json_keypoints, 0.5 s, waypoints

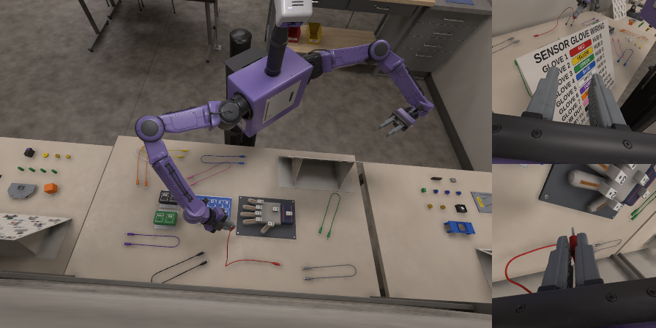R 366 -458 937, 48 46 -75, -8 87 48, 10. L 498 343 1122, -15 -96 -24, -99 15 0, 38. Base. Camera 553 -604 1960, -33 34 -88, 63 77 6
{"right": {"points": [308.1, -513.1, 1026.6, 367.3, -471.5, 929.8, 364.9, -445.1, 944.3]}, "left": {"points": [516.3, 458.5, 1150.5, 469.9, 347.9, 1121.5, 526.9, 339.0, 1121.7]}, "base": [0.0, 0.0, 0.000]}

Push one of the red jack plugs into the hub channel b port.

{"right": {"points": [222.3, -523.0, 1015.5, 280.4, -475.8, 921.1, 267.2, -460.8, 922.7]}, "left": {"points": [516.3, 458.6, 1150.4, 470.0, 348.0, 1121.4, 527.0, 339.1, 1121.6]}, "base": [-0.1, 0.0, 0.000]}
